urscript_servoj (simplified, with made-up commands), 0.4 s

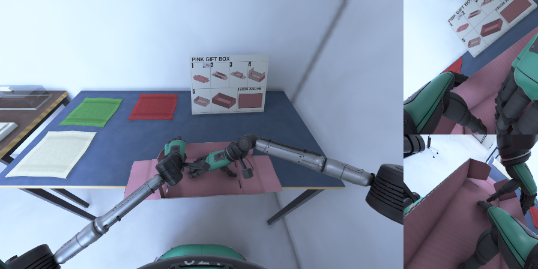R joints 53 40 -80 91 90 -50 -52, 401 -50 -5, -5 0 -100, 0 100 0, 96, tips 17 -37 105, 26 140 102, 5 151 105, -17 141 102, -31 125 84. L joints 13 26 -45 111 -20 -65 59, 475 82 39, 30 2 -95, -95 -4 -30, 96, tips 15 12 123, 21 -110 123, 4 -106 126, -13 -107 122, -28 -104 102. Torso joints 302. Base. Head 0 44. Camera 110 0 576, 67 0 -74, 0 -100 0
right: servoj([0.9298, 0.7003, -1.3883, 1.5964, 1.5641, -0.8688, -0.8990])
right: rq_move(0)
right: set_thumb([0.017, -0.037, 0.105])
right: set_index([0.026, 0.140, 0.102])
right: set_middle([0.005, 0.151, 0.105])
right: set_ring([-0.017, 0.141, 0.102])
right: set_little([-0.031, 0.125, 0.084])
left: servoj([0.2260, 0.4539, -0.7873, 1.9302, -0.3477, -1.1320, 1.0299])
left: rq_move(0)
left: set_thumb([0.015, 0.012, 0.123])
left: set_index([0.021, -0.110, 0.123])
left: set_middle([0.004, -0.106, 0.126])
left: set_ring([-0.013, -0.107, 0.122])
left: set_little([-0.028, -0.104, 0.102])
set_torso([0.302])
set_base([0.000, 0.000, 0.0000])
set_head([0.0000, 0.7691])

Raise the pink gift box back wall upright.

right: servoj([0.9298, 0.6950, -1.3936, 1.5873, 1.5588, -0.8726, -0.8956])
right: set_thumb([0.016, -0.036, 0.106])
right: set_index([0.026, 0.139, 0.101])
right: set_middle([0.005, 0.146, 0.109])
right: set_ring([-0.017, 0.141, 0.101])
left: servoj([0.1829, 0.4669, -0.7981, 1.9658, -0.3749, -1.1435, 1.0440])
left: set_index([0.021, -0.103, 0.126])
set_base([0.000, 0.000, -0.0001])
set_head([0.0028, 0.7673])
